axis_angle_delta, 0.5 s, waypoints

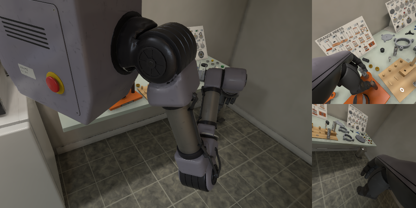R 445 -313 994, 0 3 -100, 100 8 1, 31, tips 15 24 124, 22 69 125, 5 70 126, -11 40 66, -27 38 59. L 588 238 993, 10 -24 -96, -64 -76 12, 12, tips 14 -26 124, 22 -64 125, 5 -44 67, -11 -40 59, -27 -38 54. Base. Camera -289 -374 1479, 73 36 -58, 48 -87 6

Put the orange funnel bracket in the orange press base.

right position: 0.0 0.0 0.0; gripper: 3.1; thumb: 0.0 0.0 0.0; index: 0.0 -0.1 0.0; middle: 0.0 0.0 0.0; ring: 0.0 0.0 0.0; little: 0.0 0.0 0.0
left position: -0.1 0.0 0.5; rotation: -0.10 -0.91 -0.41 1.2; gripper: 0.0; thumb: 0.4 -3.3 -1.3; index: -0.3 3.3 -1.7; middle: 0.0 -0.1 -0.4; ring: 0.0 -0.1 -0.2; little: 0.0 -0.2 -0.3
base: 0.0 0.0 0.0
